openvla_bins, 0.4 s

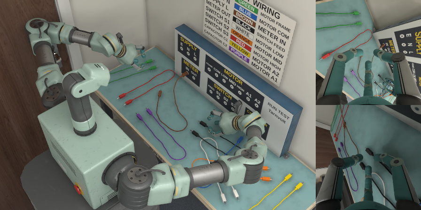R 231 77 1742, -52 4 85, 48 84 26, 30, tips 0 -23 146, 20 11 147, -20 11 147. L -76 -193 1801, 49 17 85, 54 -83 -15, 29, tips 0 23 147, 20 -11 147, -20 -12 146. Base. Camera 1411, -3 -67 -75

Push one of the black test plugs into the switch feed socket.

118 124 140 128 123 123 54 128 128 128 128 128 128 128 128 128 128 128 128 128 128 128 52 128 128 128 128 128 128 128 128 128 128 128 128
